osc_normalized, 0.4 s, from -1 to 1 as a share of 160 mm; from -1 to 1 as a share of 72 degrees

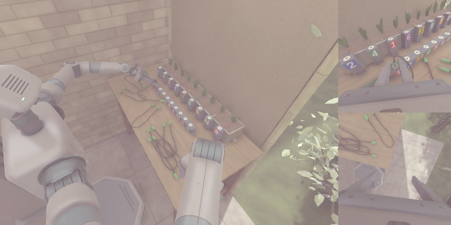R 405 -444 260, 0 0 -100, 0 -100 0, 128. L 774 396 73, 68 -48 -55, -58 -82 -1, 31. Base. Camera 213 -559 885, 40 56 -73, 80 -60 -1

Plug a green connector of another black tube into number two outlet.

[0.000, 0.000, 0.000, 0.000, 0.000, 0.000, -1.00, -0.300, 0.171, 0.291, 0.056, 0.020, -0.006, 0.52, 0.000, 0.000, 0.000]
